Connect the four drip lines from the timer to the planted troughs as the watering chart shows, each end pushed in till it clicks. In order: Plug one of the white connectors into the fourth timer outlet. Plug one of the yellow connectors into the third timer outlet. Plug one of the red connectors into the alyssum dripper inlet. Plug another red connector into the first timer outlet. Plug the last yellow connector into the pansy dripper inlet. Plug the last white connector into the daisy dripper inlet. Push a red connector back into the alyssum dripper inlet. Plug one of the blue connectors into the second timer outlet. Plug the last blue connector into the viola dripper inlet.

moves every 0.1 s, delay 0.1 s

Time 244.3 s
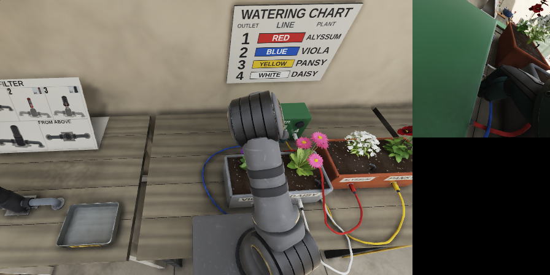C553 R573667369494596527598511484000t511540603i517543606m504540604e523566307 E497553

hold
hold
hold
hold
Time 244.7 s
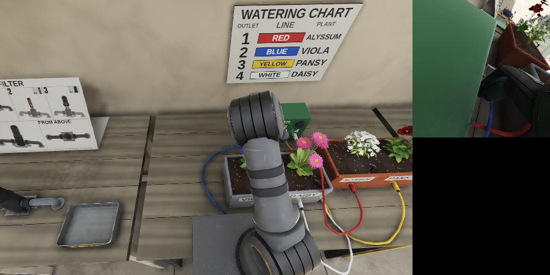C553 R573667369494596527598511484000t511540603i517543606m504540604e523566307 E497553

hold
hold
hold
hold
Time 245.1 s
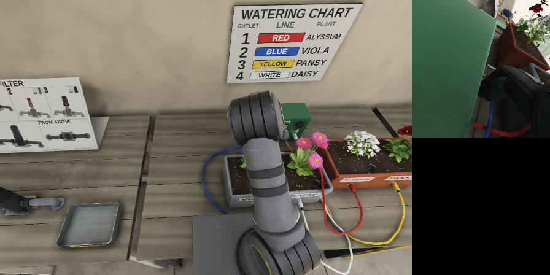C553 R573667369494596527598511484000t511540603i517543606m504540604e523566307 E497553

hold
hold
hold
hold
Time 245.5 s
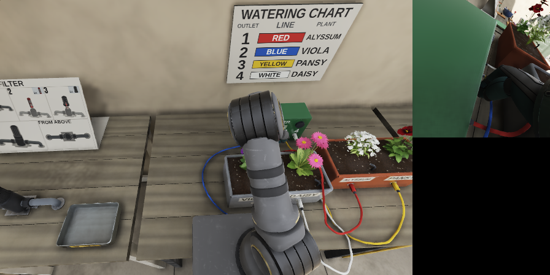C553 R573667369494596527598511484000t511540603i517543606m504540604e523566307 E497553

hold
hold
hold
hold
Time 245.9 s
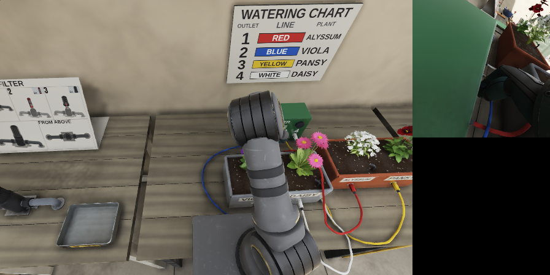C553 R573667369494596527598511484000t511540603i517543606m504540604e523566307 E497553

hold
hold
hold
R501487498t504519490
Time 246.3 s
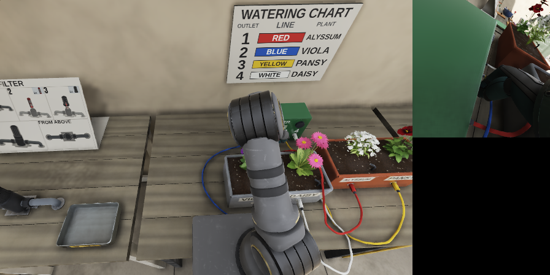C553 R573667369494596527598511484000t511540603i517543606m504540604e523566307 E497553

R500475495t503512494i501491496m500496496
R499464492497501500500t502495500i502503499m501507500
R497460490494502501500t501483501i502513500m500516501
R497463491493502501500t501481502i502514500
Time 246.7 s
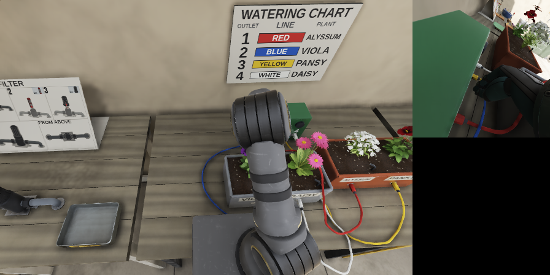C553 R573658367494597525598511483000t513536603i519546605m504546604e525561302 E497553

R497469492493502501500i501512500m501512501
R498480495
Ri500502500
hold
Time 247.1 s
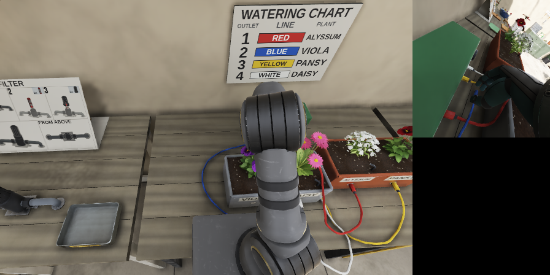C553 R572650365493598520598510481024t513522604i520558605m505558605e527557298 E497553

hold
hold
R501500500499505502500
R502500499499510503500
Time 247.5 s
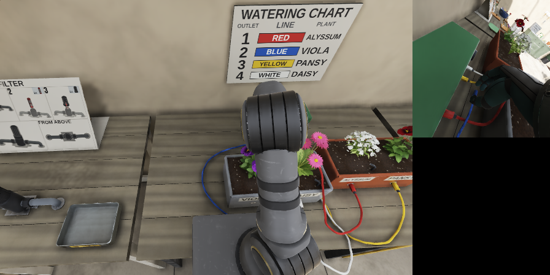C553 R572650365493598519597511480024t513521604i520558605m505558605e527557298 E497553

R503501499498516505500
R504501498498520506500
R504502498498522507500
R504502497498523508500
